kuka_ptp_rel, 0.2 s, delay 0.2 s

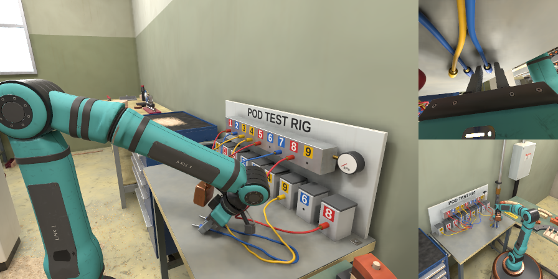R joints 40 -9 128 20 97 -153, 366 -154 16, -21 61 -76, -94 -33 0, 26. Camera -61 -607 479, 68 68 -28, 70 -71 -2

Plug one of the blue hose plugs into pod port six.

PTP_REL {A1 0.36, A2 -0.31, A3 -0.34, A4 0.39, A5 0.45, A6 0.76}
GRIP(0.0)
